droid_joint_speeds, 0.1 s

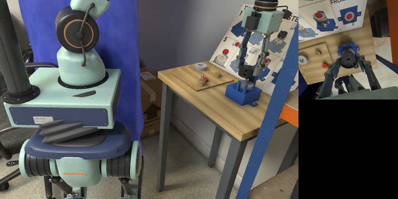R joints 69 34 -15 86 10 62 -26, 126 -539 949, 1 0 -100, -88 -48 0, 59. Torso joints 311. Base. Camera -595 -193 1250, 85 -1 -52, 0 -100 2

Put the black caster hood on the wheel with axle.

[0.00, 0.05, 0.00, 0.04, 0.02, -0.08, 0.03, 0.66, 0.000, 0.000, 0.000, 0.00]
